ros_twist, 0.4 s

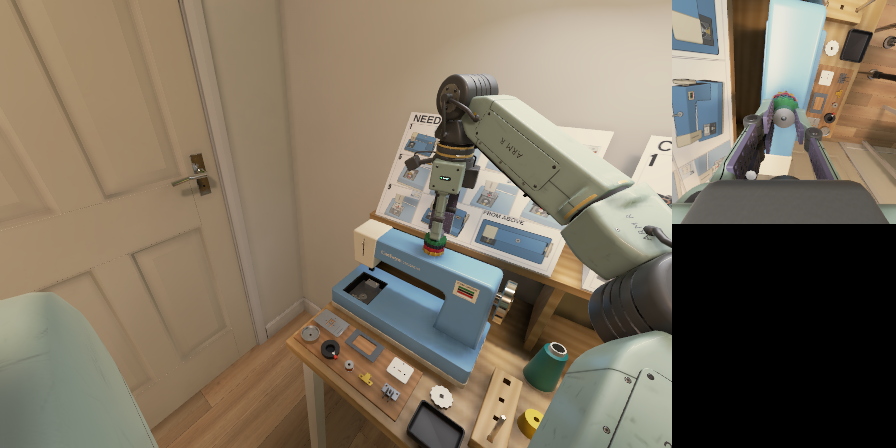R 726 217 304, 0 -1 -100, -99 -17 0, 26. Base. Camera 224 60 590, 65 57 -50, 66 -75 0

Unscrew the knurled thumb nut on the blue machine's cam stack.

twist: {linear: {x: 0.000, y: 0.001, z: 0.000}, angular: {x: 0.00, y: 0.01, z: 2.16}}
gripper: {position: 0.000}
cmd_vel: {linear: {x: 0.000, y: 0.000}, angular: {z: 0.000}}
